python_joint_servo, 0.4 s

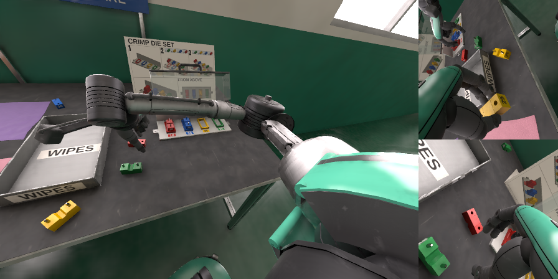R joints 90 36 -75 116 43 -106 68, 518 -100 83, -3 -25 -97, 100 -7 -1, 50, tips 15 14 124, 24 80 125, 6 80 125, -10 40 66, -21 39 60. L joints 60 81 -33 108 119 -80 -76, 468 301 134, 26 -2 -97, 9 100 0, 18, tips 17 -30 124, 25 -63 125, 7 -63 125, -11 -43 56, -22 -42 51. Torso joints 161. Base. Head -37 33. Camera 172 -54 406, 52 -51 -68, -59 -79 14
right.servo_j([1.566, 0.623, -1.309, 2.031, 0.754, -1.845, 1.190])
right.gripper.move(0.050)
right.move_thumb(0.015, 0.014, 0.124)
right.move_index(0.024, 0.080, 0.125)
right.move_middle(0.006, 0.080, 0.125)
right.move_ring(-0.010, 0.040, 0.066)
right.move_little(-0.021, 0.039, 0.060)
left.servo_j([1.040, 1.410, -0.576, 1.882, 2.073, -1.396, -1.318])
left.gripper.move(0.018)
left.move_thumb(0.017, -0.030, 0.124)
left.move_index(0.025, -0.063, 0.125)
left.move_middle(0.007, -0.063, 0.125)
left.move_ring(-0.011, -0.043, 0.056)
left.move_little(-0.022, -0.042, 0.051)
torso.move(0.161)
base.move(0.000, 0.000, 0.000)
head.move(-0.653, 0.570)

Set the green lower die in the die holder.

right.servo_j([1.661, 0.473, -1.413, 1.939, 0.839, -2.005, 1.508])
right.gripper.move(0.051)
right.move_thumb(0.015, 0.013, 0.124)
right.move_index(0.023, 0.079, 0.125)
left.servo_j([1.042, 1.411, -0.575, 1.882, 2.074, -1.398, -1.317])
left.gripper.move(0.003)
left.move_thumb(0.019, -0.067, 0.107)
left.move_index(0.021, -0.044, 0.117)
left.move_middle(0.005, -0.045, 0.116)
left.move_ring(-0.011, -0.044, 0.055)
left.move_little(-0.021, -0.041, 0.052)
